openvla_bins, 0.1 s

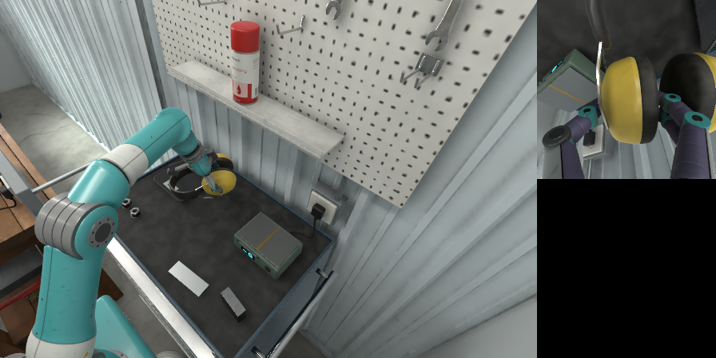R -144 5 787, 30 52 80, -27 -75 60, 45, tips 0 -30 122, 10 30 123, -10 30 123. Camera 770, 6 -69 -72

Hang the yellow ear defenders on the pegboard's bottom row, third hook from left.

128 127 126 132 130 133 73 128 128 128 128 128 128 128 128 128
